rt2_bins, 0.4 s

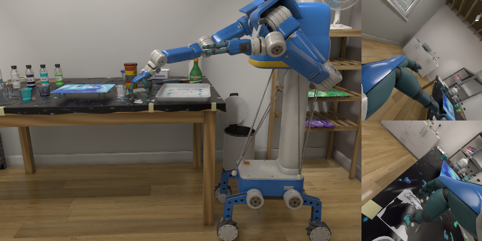R 723 78 785, 0 1 -100, 100 8 0, 61, tips 14 8 124, 23 85 127, 4 83 125. L 348 465 1069, 78 -62 -3, -61 -78 14, 96, tips 15 12 123, 21 -106 124, 4 -106 125. Base. Camera 408 1709 1149, 6 -95 -29, -100 -6 -1

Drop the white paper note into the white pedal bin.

0 127 128 124 127 128 118 93 128 129 128 128 127 128 128 128 128 128 128 128 128 128 128 0 128 128 128 128 128 128 128 128 128 128 128 128
